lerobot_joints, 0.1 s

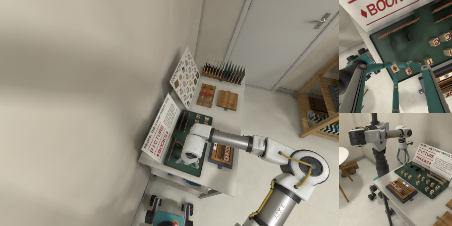R joints 124 34 -107 119 -78 77 -36, 424 -42 81, 6 0 -100, 47 -88 3, 24, tips 0 -19 199, 12 7 198, -18 11 199. Torso joints 226. Camera 188 10 935, 53 11 -84, 20 -98 0
{"j1.pos": 123.7, "j2.pos": 33.6, "j3.pos": -107.1, "j4.pos": 119.1, "j5.pos": -77.5, "j6.pos": 77.3, "j7.pos": -36.3, "grip.pos": 13, "thumb_x.pos": 0.0, "thumb_y.pos": -19.2, "thumb_z.pos": 199.5, "index_x.pos": 12.4, "index_y.pos": 7.2, "index_z.pos": 197.7, "middle_x.pos": -17.6, "middle_y.pos": 11.4, "middle_z.pos": 198.7, "t1.pos": 226.0}

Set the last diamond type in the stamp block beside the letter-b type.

{"j1.pos": 124.5, "j2.pos": 41.1, "j3.pos": -108.4, "j4.pos": 116.2, "j5.pos": -77.0, "j6.pos": 78.7, "j7.pos": -45.6, "grip.pos": 5, "thumb_x.pos": 0.0, "thumb_y.pos": -15.9, "thumb_z.pos": 198.7, "index_x.pos": 12.4, "index_y.pos": 7.4, "index_z.pos": 197.6, "middle_x.pos": -14.4, "middle_y.pos": 7.0, "middle_z.pos": 197.3, "t1.pos": 225.6}
